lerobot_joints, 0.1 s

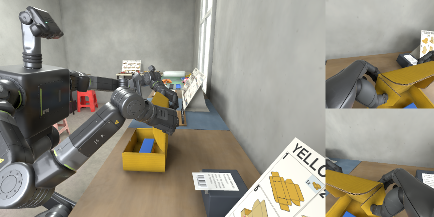R joints 62 32 -28 96 70 -72 47, 591 -94 175, -9 72 -68, 99 13 0, 30, tips 14 14 124, 24 61 125, 6 58 126, -10 40 66, -22 39 60. L joints 80 47 -61 99 82 -50 58, 586 94 176, -6 -73 -68, -100 8 0, 23, tips 14 -20 124, 24 -59 126, 6 -58 125, -10 -40 66, -21 -39 59. Torso joints 191. Base. Camera 644 -730 421, -9 96 -28, 100 10 0
{"right_j1.pos": 61.7, "right_j2.pos": 31.6, "right_j3.pos": -28.4, "right_j4.pos": 95.7, "right_j5.pos": 70.0, "right_j6.pos": -71.7, "right_j7.pos": 46.7, "right_grip.pos": 31, "right_thumb_x.pos": 14.1, "right_thumb_y.pos": 14.4, "right_thumb_z.pos": 124.3, "right_index_x.pos": 23.7, "right_index_y.pos": 60.8, "right_index_z.pos": 125.1, "right_middle_x.pos": 6.3, "right_middle_y.pos": 57.8, "right_middle_z.pos": 125.9, "right_ring_x.pos": -10.0, "right_ring_y.pos": 40.1, "right_ring_z.pos": 66.1, "right_little_x.pos": -21.7, "right_little_y.pos": 38.8, "right_little_z.pos": 59.6, "left_j1.pos": 79.6, "left_j2.pos": 47.3, "left_j3.pos": -60.6, "left_j4.pos": 98.9, "left_j5.pos": 81.7, "left_j6.pos": -49.7, "left_j7.pos": 58.0, "left_grip.pos": 24, "left_thumb_x.pos": 14.2, "left_thumb_y.pos": -20.4, "left_thumb_z.pos": 124.3, "left_index_x.pos": 23.8, "left_index_y.pos": -59.0, "left_index_z.pos": 125.7, "left_middle_x.pos": 6.5, "left_middle_y.pos": -58.1, "left_middle_z.pos": 125.0, "left_ring_x.pos": -9.7, "left_ring_y.pos": -40.4, "left_ring_z.pos": 65.5, "left_little_x.pos": -21.4, "left_little_y.pos": -39.1, "left_little_z.pos": 59.0, "t1.pos": 191.3, "forward.pos": 0.0, "left.pos": 0.0, "turn_left.pos": 0.0}

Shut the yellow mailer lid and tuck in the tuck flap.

{"right_j1.pos": 61.6, "right_j2.pos": 31.6, "right_j3.pos": -28.4, "right_j4.pos": 95.8, "right_j5.pos": 69.9, "right_j6.pos": -71.7, "right_j7.pos": 46.8, "right_grip.pos": 1, "right_thumb_x.pos": 16.1, "right_thumb_y.pos": 37.9, "right_thumb_z.pos": 120.3, "right_index_x.pos": 22.1, "right_index_y.pos": 51.5, "right_index_z.pos": 122.6, "right_middle_x.pos": 5.3, "right_middle_y.pos": 49.3, "right_middle_z.pos": 121.3, "right_ring_x.pos": -10.0, "right_ring_y.pos": 40.1, "right_ring_z.pos": 63.1, "right_little_x.pos": -20.7, "right_little_y.pos": 38.8, "right_little_z.pos": 56.6, "left_j1.pos": 79.6, "left_j2.pos": 47.3, "left_j3.pos": -60.6, "left_j4.pos": 98.9, "left_j5.pos": 81.5, "left_j6.pos": -49.7, "left_j7.pos": 58.1, "left_grip.pos": 0, "left_thumb_x.pos": 16.7, "left_thumb_y.pos": -42.1, "left_thumb_z.pos": 119.3, "left_index_x.pos": 21.8, "left_index_y.pos": -47.5, "left_index_z.pos": 121.2, "left_middle_x.pos": 5.4, "left_middle_y.pos": -49.0, "left_middle_z.pos": 120.6, "left_ring_x.pos": -9.7, "left_ring_y.pos": -40.4, "left_ring_z.pos": 63.1, "left_little_x.pos": -20.3, "left_little_y.pos": -39.0, "left_little_z.pos": 56.0, "t1.pos": 191.3, "forward.pos": -0.1, "left.pos": 0.0, "turn_left.pos": 0.0}
